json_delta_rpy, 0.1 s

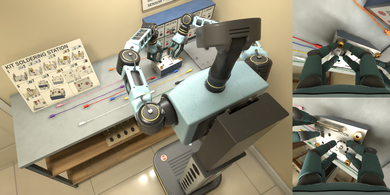R 530 -140 93, -14 48 -87, 25 -83 -50, 23, tips 19 -19 131, 19 20 131, -19 20 131, -19 -19 131. L 547 -32 94, -6 -15 -99, 46 -88 11, 14, tips 19 13 131, 19 -17 131, -19 -14 131, -19 12 131. Base. Camera -211 353 963, 51 -20 -84, -43 -90 -5

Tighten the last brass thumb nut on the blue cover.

{"right": {"grip": 0.38}, "left": {"rotation": {"roll": -0.1, "pitch": 0.0, "yaw": 0.3}, "middle": {"middle_x": 0.0, "middle_y": 2.0, "middle_z": 0.1}, "ring": {"ring_x": 0.0, "ring_y": -1.4, "ring_z": 0.0}}}
